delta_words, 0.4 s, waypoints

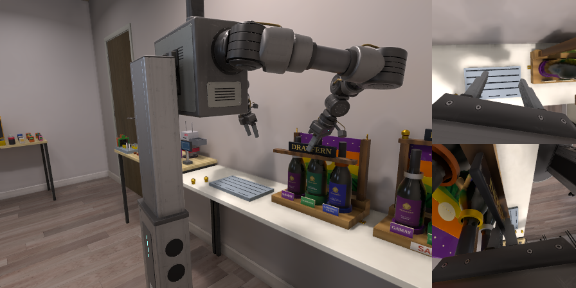R 389 245 1084, -32 87 37, -74 1 -67, 7. L 194 234 1430, 31 94 15, 42 0 -91, 66. Base. Camera 542, -1 19 98, 100 4 0

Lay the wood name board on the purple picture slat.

R right 38 up 131 away 35 cw 1 close 1 L right 0 B500500500
